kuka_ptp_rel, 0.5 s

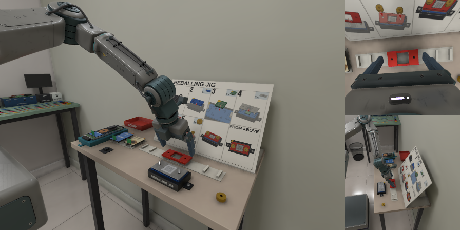R joints -30 68 -63 121 110 56 83, 548 -142 850, 39 -1 -92, -3 -100 0, 110. Torso joints 565. Base. Camera 104 -419 1118, 80 53 -28, 56 -83 0

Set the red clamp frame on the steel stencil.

PTP_REL {A1 0.28, A2 0.61, A3 0.73, A4 -0.18, A5 0.96, A6 -0.18, A7 -0.50}
